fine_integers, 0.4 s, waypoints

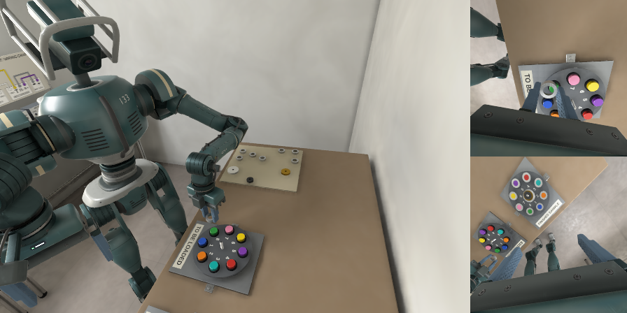R 476 -271 1165, 0 0 -100, -18 -98 0, 110. L 412 82 951, -1 0 -100, 99 12 -1, 32. Base. Camera 866 -233 1542, -58 59 -56, 75 66 -9
47621,-27140,116462,-31269,2765,11,11000,41230,8186,95139,-20841,-23455,59,3180,0,0,0

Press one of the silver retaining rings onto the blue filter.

47607,-27156,116453,-31259,2765,15,11000,43057,2250,93662,-20885,-23504,77,2242,-4,14,0
